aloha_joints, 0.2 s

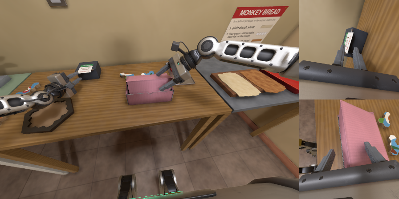R joints 90 52 -93 100 120 -50 -61, 480 -97 930, 12 71 -69, 98 3 20, 79. L joints 88 64 -121 92 -55 -27 66, 617 337 890, 96 -22 -17, -19 -8 -98, 22. Torso joints 341. Base. Head -6 48. Camera 118 -8 1212, 66 -7 -74, -11 -99 0
[1.542, 1.122, -2.110, 1.612, -0.963, -0.475, 1.149, 0.20, 1.568, 0.909, -1.632, 1.745, 2.095, -0.869, -1.068, 0.72, 0.341, 0.000, 0.000, 0.000, -0.106, 0.839]

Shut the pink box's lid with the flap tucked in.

[1.530, 1.057, -2.107, 1.508, -1.014, -0.452, 1.132, 0.20, 1.564, 0.926, -1.638, 1.776, 2.086, -0.857, -1.058, 0.72, 0.340, 0.000, 0.000, 0.000, -0.107, 0.838]
